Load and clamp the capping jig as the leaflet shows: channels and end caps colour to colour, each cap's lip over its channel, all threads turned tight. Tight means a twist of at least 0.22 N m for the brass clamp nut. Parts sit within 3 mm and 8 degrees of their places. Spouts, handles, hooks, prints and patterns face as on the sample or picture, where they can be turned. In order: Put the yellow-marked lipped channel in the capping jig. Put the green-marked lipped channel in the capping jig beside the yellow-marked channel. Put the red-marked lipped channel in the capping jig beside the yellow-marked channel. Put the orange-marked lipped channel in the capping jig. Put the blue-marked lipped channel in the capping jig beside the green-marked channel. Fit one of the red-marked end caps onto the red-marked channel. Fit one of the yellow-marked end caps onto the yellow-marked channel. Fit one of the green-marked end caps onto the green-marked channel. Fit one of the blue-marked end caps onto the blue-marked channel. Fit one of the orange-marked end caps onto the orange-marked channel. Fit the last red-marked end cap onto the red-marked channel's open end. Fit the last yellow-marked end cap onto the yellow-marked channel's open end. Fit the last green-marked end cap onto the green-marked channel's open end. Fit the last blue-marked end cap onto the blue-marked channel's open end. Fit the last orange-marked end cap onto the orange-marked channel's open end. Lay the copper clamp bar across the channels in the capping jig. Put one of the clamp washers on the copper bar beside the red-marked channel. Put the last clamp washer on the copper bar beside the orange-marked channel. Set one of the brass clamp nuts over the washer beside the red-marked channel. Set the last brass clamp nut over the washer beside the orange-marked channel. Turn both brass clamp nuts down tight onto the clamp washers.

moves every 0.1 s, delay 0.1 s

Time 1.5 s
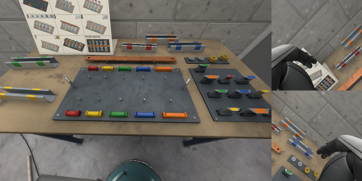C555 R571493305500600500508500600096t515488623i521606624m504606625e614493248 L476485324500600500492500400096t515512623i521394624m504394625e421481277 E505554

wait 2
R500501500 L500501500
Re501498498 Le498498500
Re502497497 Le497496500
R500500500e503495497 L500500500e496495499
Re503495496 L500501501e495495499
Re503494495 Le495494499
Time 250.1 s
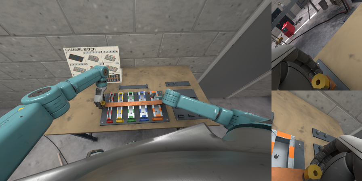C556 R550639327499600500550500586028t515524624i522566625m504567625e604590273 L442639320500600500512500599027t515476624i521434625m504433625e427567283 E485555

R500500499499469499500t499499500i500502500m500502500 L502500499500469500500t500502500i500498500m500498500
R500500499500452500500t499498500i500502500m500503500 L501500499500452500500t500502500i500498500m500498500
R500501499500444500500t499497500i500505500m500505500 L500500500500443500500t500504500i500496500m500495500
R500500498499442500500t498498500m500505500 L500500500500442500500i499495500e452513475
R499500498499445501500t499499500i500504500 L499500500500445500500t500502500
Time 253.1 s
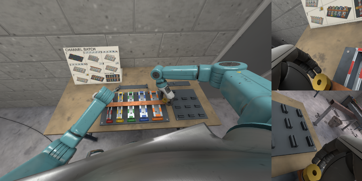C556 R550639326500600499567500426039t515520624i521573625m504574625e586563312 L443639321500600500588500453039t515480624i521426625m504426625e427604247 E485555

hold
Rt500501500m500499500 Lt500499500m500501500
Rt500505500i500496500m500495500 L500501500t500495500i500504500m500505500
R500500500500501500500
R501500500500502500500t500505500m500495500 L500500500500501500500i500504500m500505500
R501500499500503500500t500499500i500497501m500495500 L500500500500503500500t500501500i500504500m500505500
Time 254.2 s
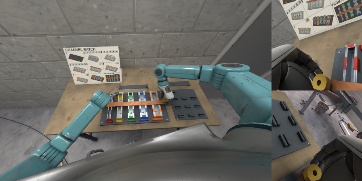C556 R550639326500600500537500407031t514521624i522566626m504566626e589564310 L443639321500600500566500425031t515479624i521433625m504433626e416602243 E485555

R498500500500557500500t502523494i499486495m500491497 L500500499500558499500t502472492i500515495m501510497
R498500500500557500500t502523494i499485495e533495479 L500500500499557499500t501474493i500515495m501509497
R498500500500556500500t501517496i499488496m501493497 L500500500499556499500i499516495m501509497
R498500501500555500500 L500500500499555499500
R499500501500553500500t501520495i499487496m500492497 L500500499500553499500t501475492
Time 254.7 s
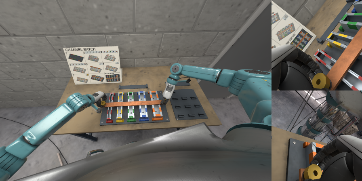C556 R550639326500600500440500420027t515524624i521565625m504566625e604563300 L443639320499600499471499404027t516476624i521434625m504435625e392588240 E485555

R499500502501551500500t501519495i499488496 L500500499500551499500e487464529
R500500502501548500500t501521494i499487495 L499500500500548499500e496470532
R500500502501545500500t501524493i499485495m501491497 L499500501499545499500
R501500502501543500500t501525492i499484494 L500500500499542499500
R501500502501538500500 L500499500500538499500
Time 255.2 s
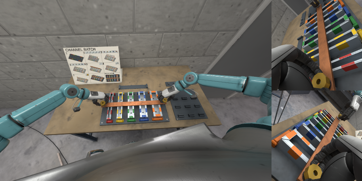C556 R549639326501600499400501498026t515524624i521565625m504566625e618557287 L443639320499600500407499462026t516475624i521433625m504434625e387574253 E485555

R501500501501532500500m500490496 L500499500500533500500
R501500501500529500500 L500499500500530500500
R500500501500528500500e504507488 L500500500500529500500t500478494i500516495
R500500501500530500500 L500500500500531500500t499484496i500512497m500507498
R501500501501534500500t500518495i499488496m501492497e501519484 L500499500500533501500t499482495i500513496
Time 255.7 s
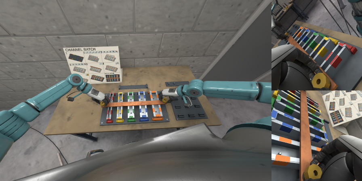C556 R549639326500600499416501554026t515525624i522565625m504566625e622555281 L443639320501600500402501521026t516475624i521433625m504434625e397574265 E485555

R501500502501537499500 L500500500500535501500t499483495i499512496
R501500502500543499500t500516496i499489497 L500500500500542500500t499482495
R501500502500551500500t500518495i499487496 L500500500500550500500t499483495
R502500502501556500500t501521494i499486496m500491497 L500500500500555500500m501507497e546486526
R502500501501558500500t501524493i499484495m500490497 L500500500500557501500t500479495i500514496m501508497
